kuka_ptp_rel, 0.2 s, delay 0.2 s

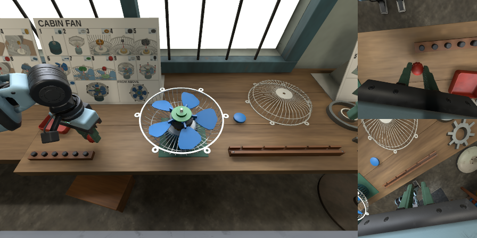R joints 151 75 -107 115 -77 99 59, 422 -393 996, -1 0 -100, -33 -94 0, 21. L joints 113 56 -93 112 83 -83 38, 472 276 826, 0 0 -100, 31 95 0, 29. Torso joints 368. Base. Head 0 52. Camera 203 0 1262, 62 0 -79, 0 -100 0

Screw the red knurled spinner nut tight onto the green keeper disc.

R: PTP_REL {A1 -0.14, A2 -0.06, A3 -0.07, A4 0.08, A5 -0.07, A6 -0.13, A7 0.10}
L: PTP_REL {A1 3.71, A2 -5.63, A3 1.08, A4 -1.38, A5 4.06, A6 -2.87, A7 16.91}
L: GRIP(0.0)
SET_torso({t1 1.1})
